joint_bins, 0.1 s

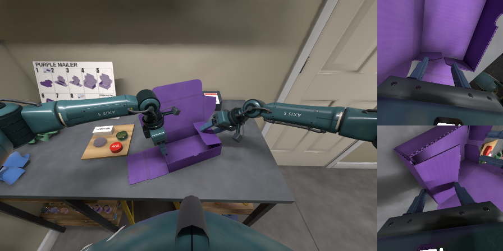R joints 83 40 -103 87 -67 34 -164, 548 -80 88, 23 65 -73, -33 75 57, 68. L joints 82 34 -93 97 -98 79 -5, 469 113 79, 3 -7 -100, -93 -37 -1, 57. Torso joints 408. Base. Head 1 43. Camera 110 0 521, 73 1 -68, 2 -100 0

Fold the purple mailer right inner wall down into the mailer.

139 124 114 135 105 122 152 146 128 128 128 128 128 128 128 139 128 128 128 128 128 128
